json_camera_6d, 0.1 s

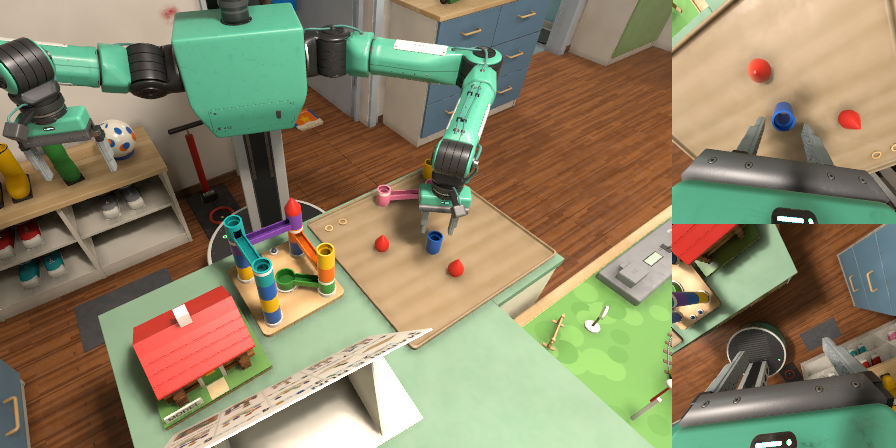R -508 -109 803, 1 70 71, -97 17 -15, 110. L 246 10 985, 2 70 71, -99 -8 10, 54. Base. Camera 1561, -1 -70 -71
{"right": {"position": [-0.508, -0.109, 0.803], "rotation": [0.229, 0.694, -0.683, -0.973, 0.171, -0.153], "gripper": 0.110}, "left": {"position": [0.246, 0.010, 0.985], "rotation": [-0.127, 0.710, -0.692, -0.992, -0.079, 0.101], "gripper": 0.054}, "base": [0.000, 0.000, 0.000]}

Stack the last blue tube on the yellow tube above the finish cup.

{"right": {"position": [-0.507, -0.109, 0.803], "rotation": [0.229, 0.693, -0.684, -0.973, 0.171, -0.153], "gripper": 0.110}, "left": {"position": [0.246, 0.024, 1.000], "rotation": [-0.127, 0.710, -0.692, -0.992, -0.079, 0.100], "gripper": 0.054}, "base": [0.000, 0.000, 0.000]}
